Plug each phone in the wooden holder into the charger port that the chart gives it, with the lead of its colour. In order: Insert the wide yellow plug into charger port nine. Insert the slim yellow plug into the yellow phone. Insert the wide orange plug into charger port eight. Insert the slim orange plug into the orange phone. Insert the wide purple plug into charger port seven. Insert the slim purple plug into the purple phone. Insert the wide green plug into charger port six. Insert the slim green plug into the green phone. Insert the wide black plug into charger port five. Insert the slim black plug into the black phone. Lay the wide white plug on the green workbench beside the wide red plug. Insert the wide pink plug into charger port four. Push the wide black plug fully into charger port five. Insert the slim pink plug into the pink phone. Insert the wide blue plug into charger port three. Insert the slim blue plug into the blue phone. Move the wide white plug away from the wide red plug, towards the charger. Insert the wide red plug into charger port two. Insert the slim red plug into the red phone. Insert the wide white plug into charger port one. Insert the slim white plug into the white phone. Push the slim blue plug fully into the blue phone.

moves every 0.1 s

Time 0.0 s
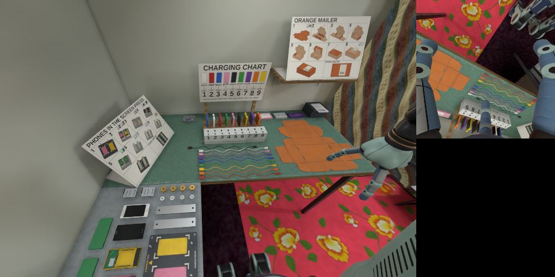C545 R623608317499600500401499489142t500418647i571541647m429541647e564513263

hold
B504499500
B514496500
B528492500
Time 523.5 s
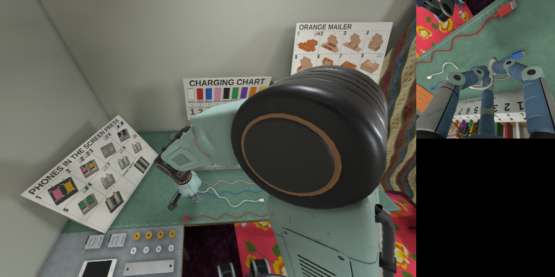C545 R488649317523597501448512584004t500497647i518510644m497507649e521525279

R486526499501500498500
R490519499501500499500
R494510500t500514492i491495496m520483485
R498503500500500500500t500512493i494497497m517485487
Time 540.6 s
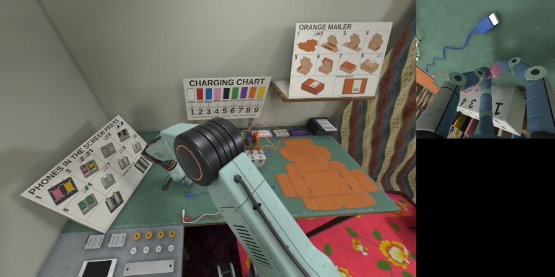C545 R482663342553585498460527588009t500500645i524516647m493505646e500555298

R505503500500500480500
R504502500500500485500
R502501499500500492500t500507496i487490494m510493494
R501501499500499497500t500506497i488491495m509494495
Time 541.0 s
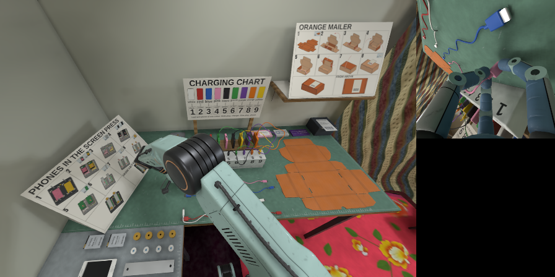C545 R485663342570571498467535588010t500499645i524516647m492506646e493566299

Ri489492495m509494495
Rt500505498i491493496m506495496
Rt500506497i489492495m508495495
R500497500
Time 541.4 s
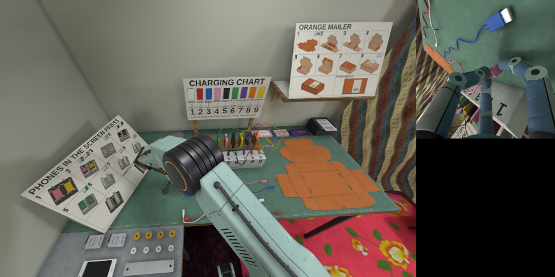C545 R485663342571570499466535587010t500499646i525516647m492505646e493566299

R500491500
R499492501500500504500m508494495
R496498502500499510500
R496505502499498517500
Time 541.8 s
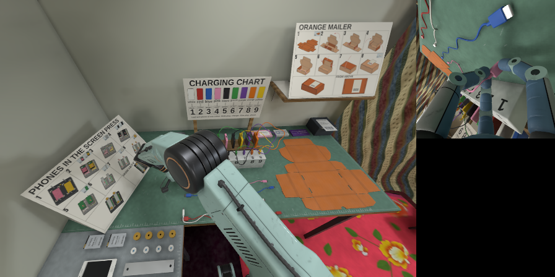C545 R484661342566575499463533587010t500499646i525516647m492505646e495561298

R496508501499498524500
R497509501500497526500t500507496i488491494m509494494
R500508501500497524500t500508495i487490494m511493493
R501508501500498518500t500509495i485490493m512493492
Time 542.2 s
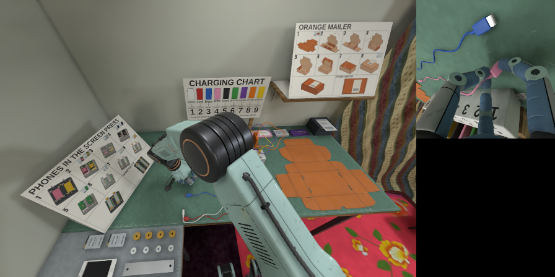C545 R482666343536593501451518585010t500500645i525516647m492505646e505549298

R500509500500499511500i484489493m513492492
R500509500i486490494m512493493
R499508500499500502500i485490493m512493492
hold
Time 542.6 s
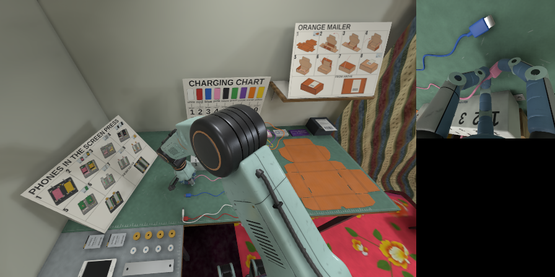C545 R482667343526597502449512585010t500499646i524516647m492505646e509546298

hold
hold
Rt500496500i504503500m497502500
Ri504502500
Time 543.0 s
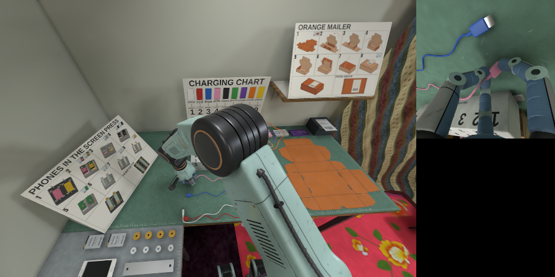C545 R482667343525597501448512585010t500498646i524516646m492504646e509546298

Rt500496500i505503500
Rt500496500i506503501m498504500
Rt500496500m498504500
Ri501500501m497503500
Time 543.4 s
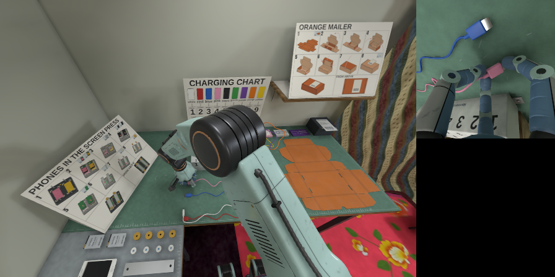C545 R482669343525597501448513585022t500492646i531519647m488507646e509547298

Rt500496501i496498500m495502501
hold
Ri495498500
Ri495498500
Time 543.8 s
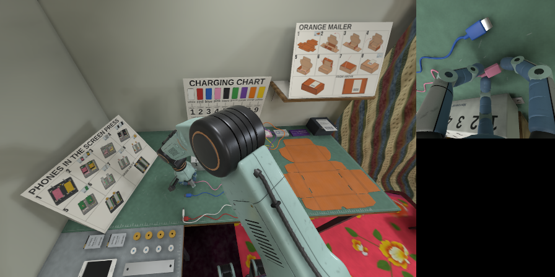C545 R482669343525597501449513585026t500488647i528518647m484509646e509547298

hold
hold
Ri499499499m500501500
R501499500i501500499m501501500
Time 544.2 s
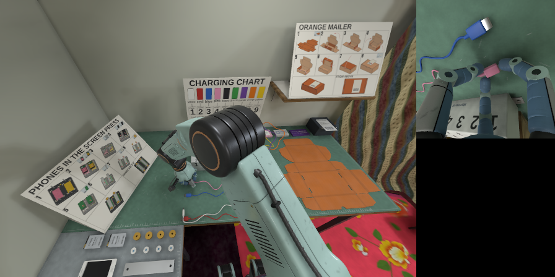C545 R482669343526597501449513585025t500488647i525517647m483509647e509547298

R504496500i503501499
R505494500500500501500i504501500
R503493502500500505500t500499500i502501500
R502492503500500510500t500496500i501500501
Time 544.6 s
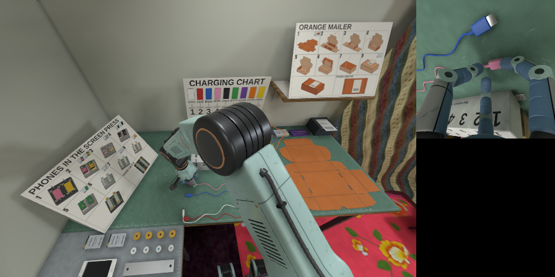C545 R483666343522597501448511585027t500488647i528517646m484510647e511544297

R502492503499499515500t500496500i501500501
R503492502499500518500t500495500i501500500
R502493502499500516500
R502495502499500513500t500497500
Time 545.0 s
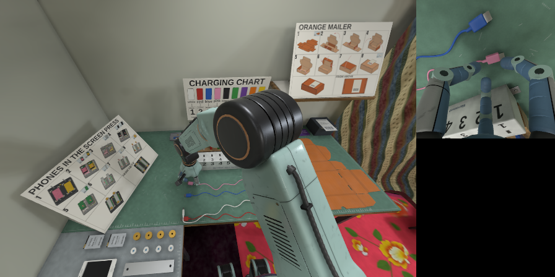C545 R483663344499600500447500585030t500482647i529517647m484510647e519538296

R501497502499500509500
R501498502500500506500
hold
hold
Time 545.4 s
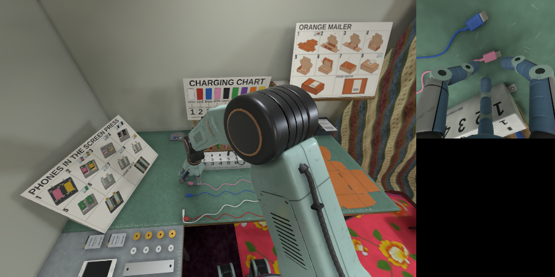C545 R483662345490599500447495585032t500481647i529517646m484510647e523536296

hold
Rt500504500m503498500
hold
hold
hold
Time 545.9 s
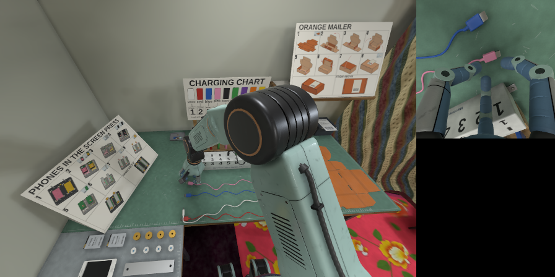C545 R483662345490599500447495585027t500485647i529517646m487508647e523536296

Rm500499500
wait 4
R503507497500508500500
R505513495500515500500
R505515496500513500500
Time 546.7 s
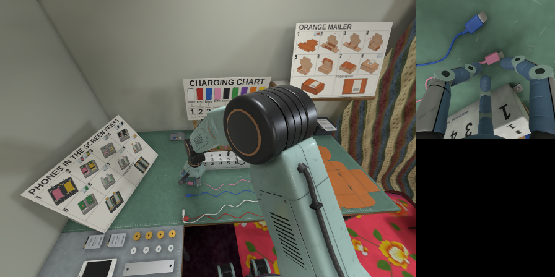C545 R484664344490599500454495589027t500485647i529517646m486508647e523537297

R503514498500507500500
R501512499
R500508500
R499504500
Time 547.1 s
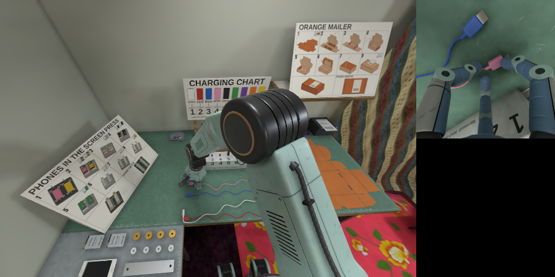C545 R485670343490599501462495593027t500485647i529517646m486508647e522539298

R498503500i501500501
R497503500i501500501
R497503500
hold
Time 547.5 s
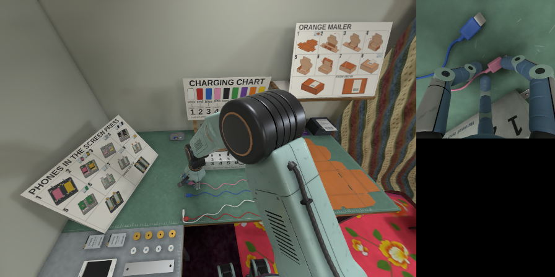C545 R484670343490599501463495593027t500485647i529517646m486508647e521540299

R499501500500500500500
hold
hold
Rt500506499m503498500
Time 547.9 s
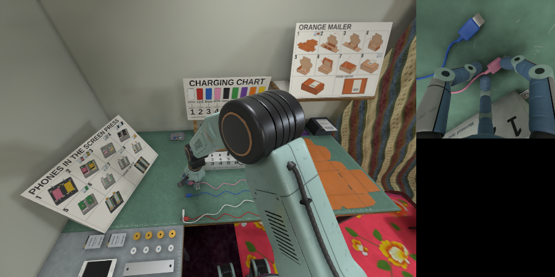C545 R484670343489599502463495593026t500485647i529516646m486508647e521540299

Rm504498500
Rt500506499
R500501500t500507498m505497498
Rm505497498
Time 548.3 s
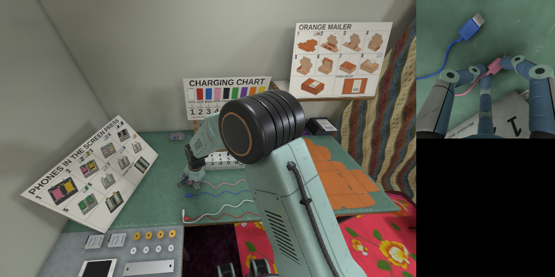C545 R484670343489599502463495593019t500492646i529517646m490506646e521540299

Rm505497498
Rm505497498
Rt500503498m506496497
Rt500504499
Rt500505498m506496496
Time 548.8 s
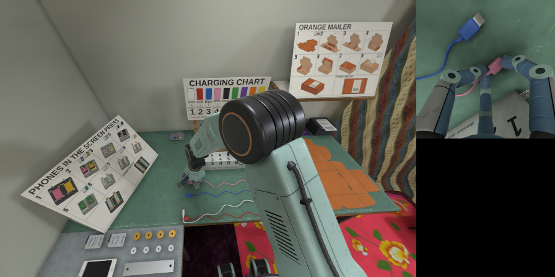C545 R484670343489599502463495593018t500493646i530517646m491505646e521540299

Rm506495496
hold
Rt500503498m505496497
R499501500t500497501i496498500m499500500
R498501500
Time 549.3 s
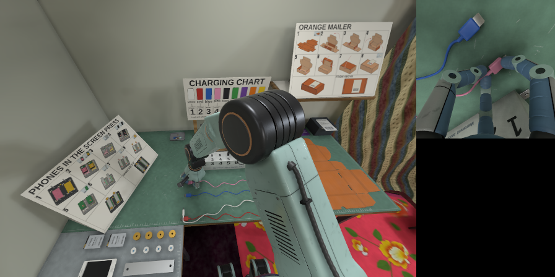C545 R484670343489599502463495593018t500493646i529517646m491505646e521540299

R497501500
R497501500i496498500
R497501500i496498500m501500500
R497501500
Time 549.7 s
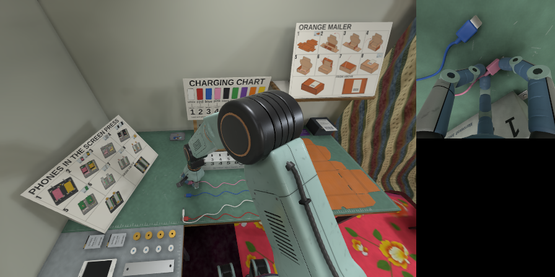C545 R483670344489599502463495593018t500491647i526515646m489506647e520540299

R497500500i497498500
Ri497498500
R498498500
R498496500t500503498m506497497
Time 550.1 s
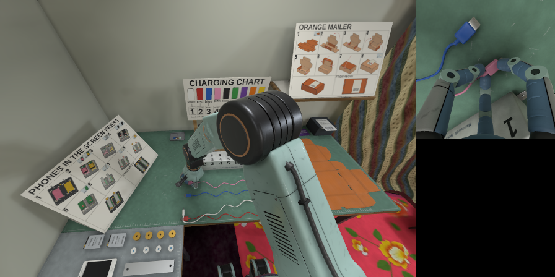C545 R482670343489599501463495593017t500490647i524514646m489506647e520540298

R499494500t500508496i493495497m511494494
R500491500t500511494i488493494m515492491
R501491500499500496500i487492494
R501494500498500490500
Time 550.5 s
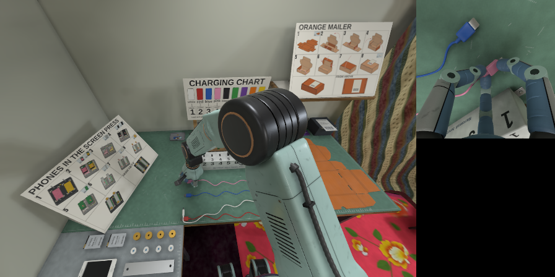C545 R482667344492600501462496593013t500493645i523514646m492505646e520538297

R502496500497500483500m513492492
R503495500497500476500
R504494500497500472500
R504495499497500472500
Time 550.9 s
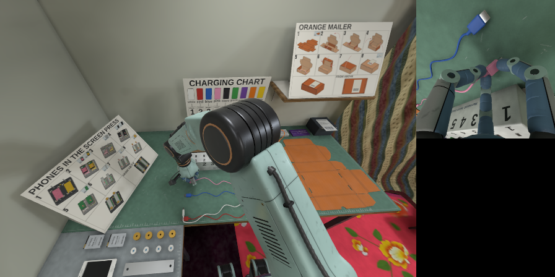C545 R484664343524597496464513592013t500493645i523514646m492505646e512545298

R505497499497500472500
R507499499497500471500
R506502499497500474500
R505503499497500478500
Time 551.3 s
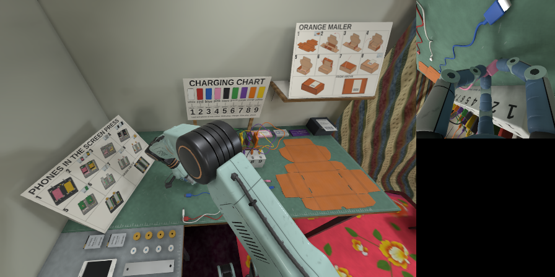C545 R488663343560580492472530591013t500493645i523514646m492505646e500559301

R504502499498500485500
hold
R501501499500500498500t500507497i489494496m511493494
Rt500506498i492495497m509494495
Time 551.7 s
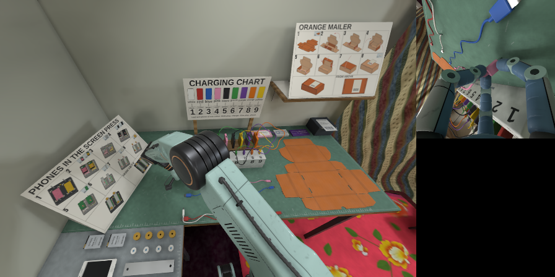C545 R489663343570571490477535591013t500493645i523514646m492505646e496566302

R500500500
Rt500506497i491494496
R500501500
R500504500
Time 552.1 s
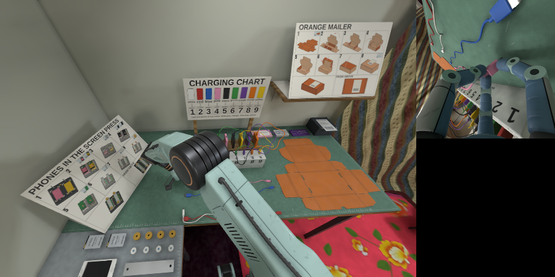C545 R489663343570571490477535591013t500493646i523514646m491506646e496566302

R499506500
R499506500
R498505500
R497504500t500507496i491494496m511494494
